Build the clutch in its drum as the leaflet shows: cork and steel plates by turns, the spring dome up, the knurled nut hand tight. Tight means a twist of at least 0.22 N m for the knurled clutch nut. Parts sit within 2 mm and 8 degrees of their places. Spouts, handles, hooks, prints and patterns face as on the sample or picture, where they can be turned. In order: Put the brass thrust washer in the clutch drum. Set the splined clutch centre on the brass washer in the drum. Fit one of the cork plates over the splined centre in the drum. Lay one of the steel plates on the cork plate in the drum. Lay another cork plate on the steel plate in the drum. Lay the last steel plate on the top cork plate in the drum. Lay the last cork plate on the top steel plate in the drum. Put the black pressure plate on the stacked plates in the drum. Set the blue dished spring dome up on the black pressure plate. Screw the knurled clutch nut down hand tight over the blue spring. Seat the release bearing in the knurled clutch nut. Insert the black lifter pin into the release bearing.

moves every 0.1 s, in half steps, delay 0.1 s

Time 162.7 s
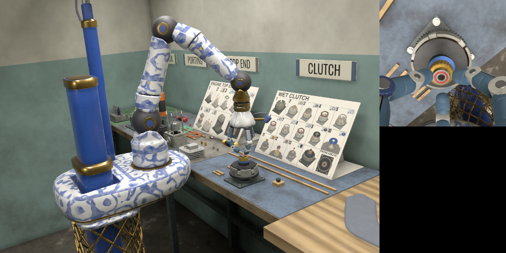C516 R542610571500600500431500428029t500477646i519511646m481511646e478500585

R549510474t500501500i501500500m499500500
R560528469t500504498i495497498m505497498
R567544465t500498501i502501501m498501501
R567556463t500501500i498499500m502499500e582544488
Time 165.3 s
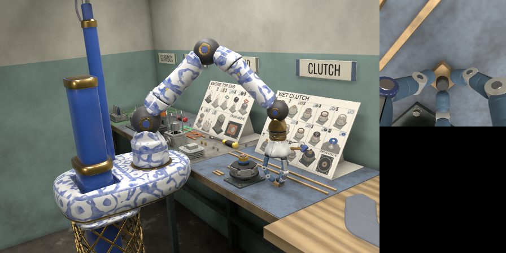C516 R569636557500600500431500428019t500483647i516509648m485509646e512521582

Rt500500499m504498500
Rt500500499m504498500
Rt500503499i495497498m501499499
Rt500507498i491495496m504497497
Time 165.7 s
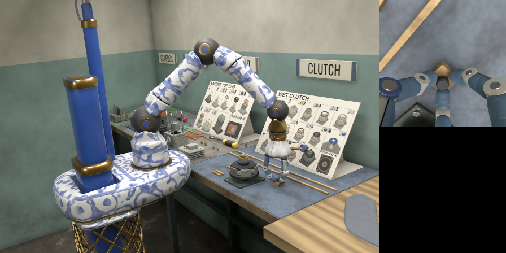C516 R569636557500600500431500428017t500483647i517509647m488507646e512521582

Rt500511496i487493494m508495495
hold
Rt500511495i486492493m507496496
hold
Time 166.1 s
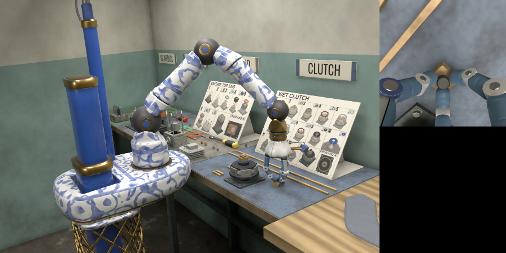C516 R569636557500600500431500428014t500484647i516509647m490506645e512521582

hold
Rt500509496i488493494m505496497
Rt500504497i494496496m500500499
Rt500497499i500500498m494503501
Rt500495499i503501499m492505502
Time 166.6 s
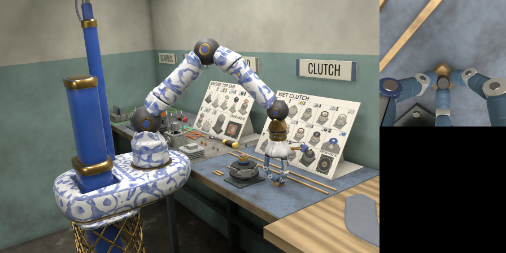C516 R569637557500600500431500428016t500483646i516509647m489507644e512521582

Rt500495501i503502500m491505503
Rt500497501m495503502
R500498500
R499498502m497501501
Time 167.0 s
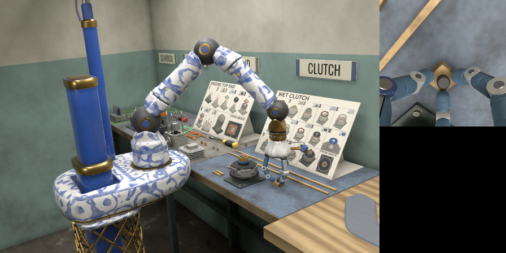C516 R569636557500600500431500428026t500479647i518511647m483510646e512521582

Rt500502500i499499500m500499500
Rt500505498i494497498m506496498
Rt500508496i490494495m510494495
Rt500501500i499499500m501500500
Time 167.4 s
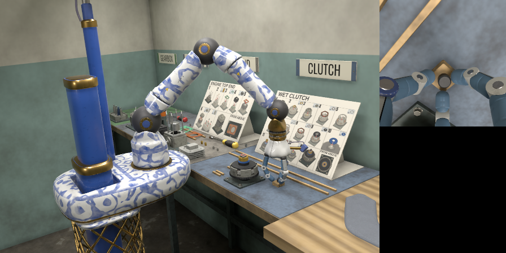C516 R568636557500600500431500428016t500483645i514508645m486508645e512521582

Rt500498502i503501502m501499502
Rt500498501i502501501m499501501
Rt500504498i494497498m505497498
Rt500509496i489494495m510495495
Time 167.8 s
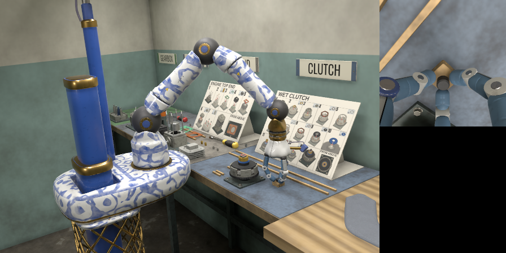C516 R568636557500600500431500428016t500483646i514508646m487507645e512521582

Rt500503501i498499501m502499501
Rt500498501i501501501m499501501
Rt500501499i497498498m503498498
Rt500505497i492495495m508495495
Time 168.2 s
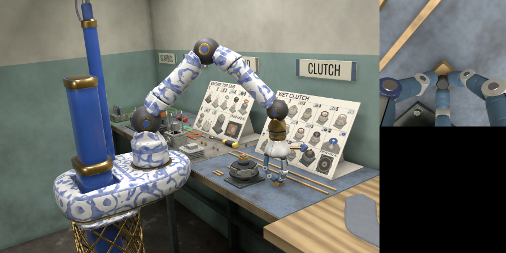C516 R568636557500600500431500428014t500484646i513508646m488507646e512521582

Rt500507497i491495495
Rt500507497m508496496
hold
Ri492495496
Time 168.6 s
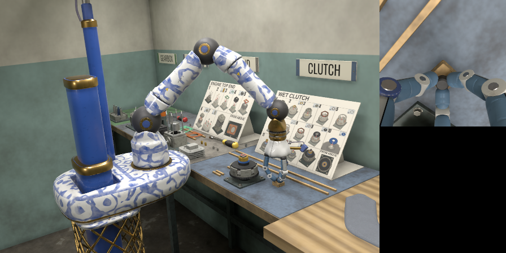C516 R568636557500600500431500428011t500485645i512507645m490506645e512521582

hold
R500496500
R500494500
R498482501
R498464501
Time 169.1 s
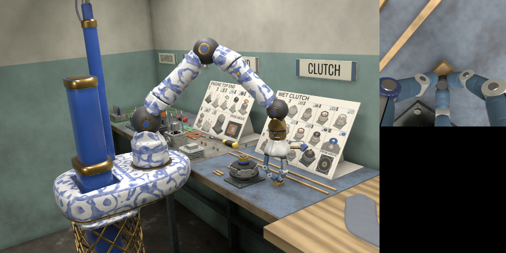C516 R568633557500600500431500428011t500485645i512507645m490506645e511520582

R490444503
R480428510
R464420520
R445418528
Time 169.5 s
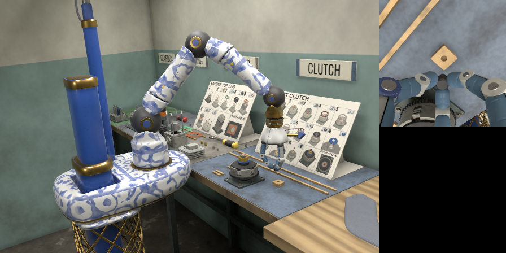C516 R564620559500600500431500428011t500485645i512507645m490506645e501512584

R433430535
R426446539
R426466539
R431486536
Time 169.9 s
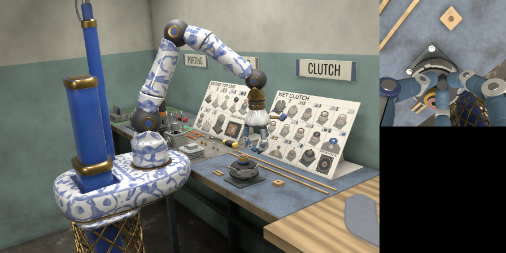C516 R547608568501600500431500428011t500485645i512507645m490506645e482502585

R444502530
R462510521
R478512512
R491510505
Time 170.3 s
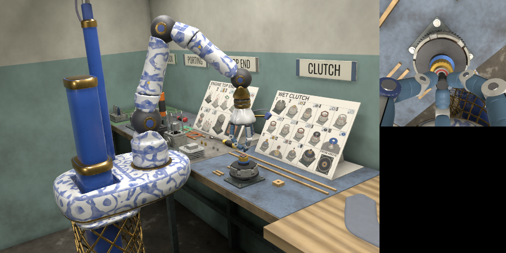C516 R540609572500600500431500428011t500485645i512507645m490506645e475499585

R499506502502500499500
hold
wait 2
R500500500
R500502500
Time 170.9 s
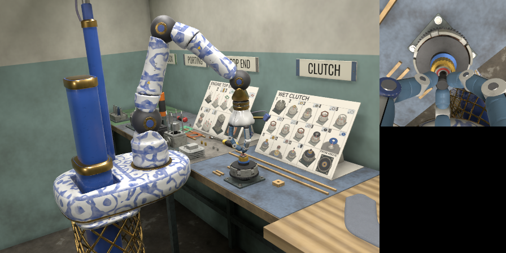C516 R539610572500600500431501428011t500485645i512507645m490506645e475499585

R500506500
R500510500
R500512500
R500512500
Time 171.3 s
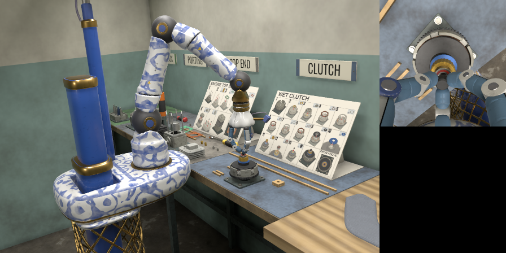C516 R539612572500600500431501428011t500485645i512507645m490506645e477500585

R500512500
R500510500
R500508500
R500500500
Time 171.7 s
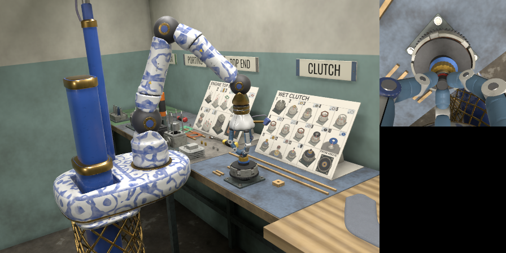C516 R539614572500600500431501428011t500485645i512507645m490506645e478500585

hold
hold
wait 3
Ri493495496m508497496
Rt500503499i497498499m504498499
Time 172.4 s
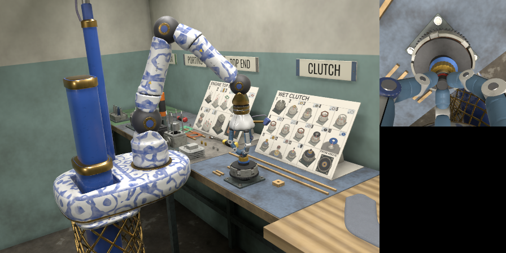C516 R539614572500600500431501428011t500485645i512507645m490506645e478500585

Rt500499500i500500501m499500500
Ri501501500m499500500
Rt500498500i501501500m498501500
Ri501501499
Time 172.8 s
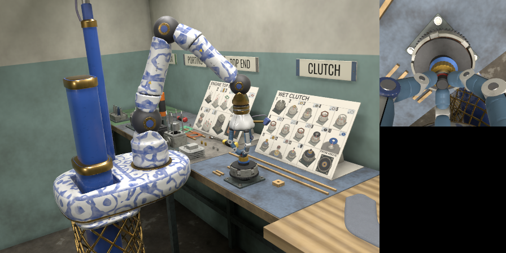C516 R540614572500600500431501428014t500484646i513508646m488506645e478500585

hold
hold
Ri501500500m498501500
R500496500t500499501i502501501m497502501
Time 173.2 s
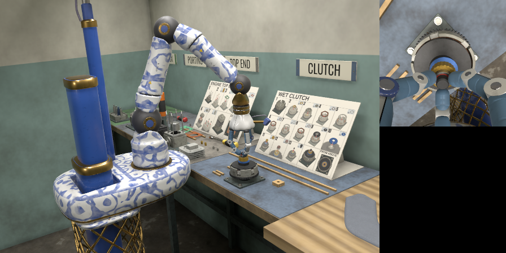C516 R540614572500600500431501428016t500483646i514509645m487507645e478500585

R500490500i502501501m497502501
R504474499t500493501i507504501m492505501
R510454497t500488500i511506501m488507501
R521434494t500488500i511506501
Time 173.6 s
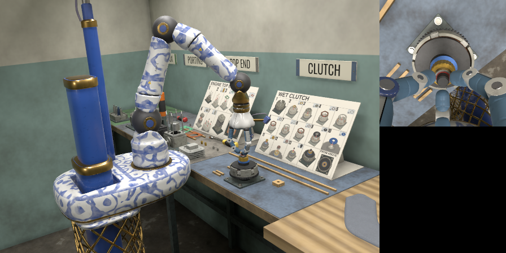C516 R540608572501600500431501428031t500476647i520512646m480512646e475499585

R535418490t500492500m493504500
R535420490i504502500
R525430493m498501500
R512448497
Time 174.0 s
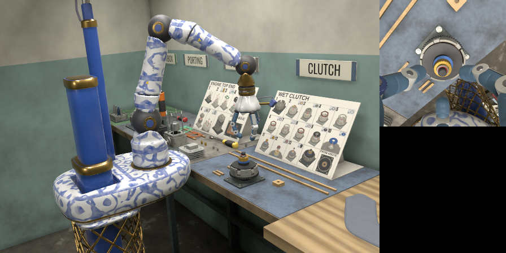C516 R546594570501600500431501428046t500468647i527516647m473515647e473498584

R504470499
R500488500
hold
hold
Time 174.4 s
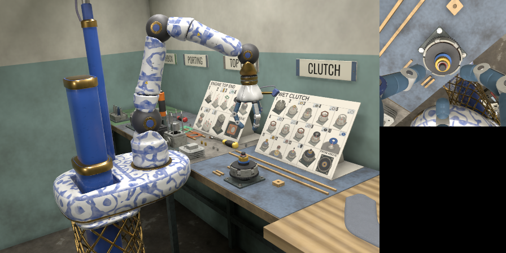C516 R547588570500600501431501428047t500468647i527516647m473516647e472498583

hold
hold
hold
hold
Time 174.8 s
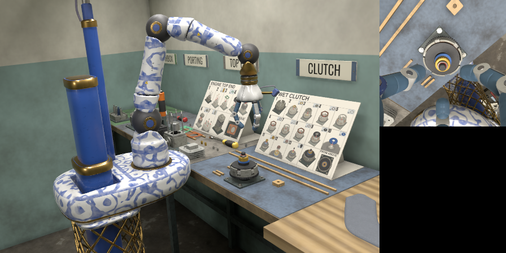C516 R547588570500600500431501428047t500468647i527516647m472516647e472498583

hold
hold
hold
hold
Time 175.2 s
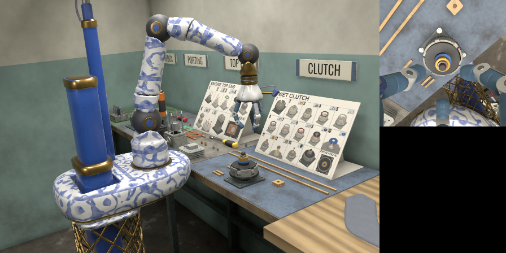C516 R547588570500600500431501428047t500468647i527516647m472516647e472498583

done
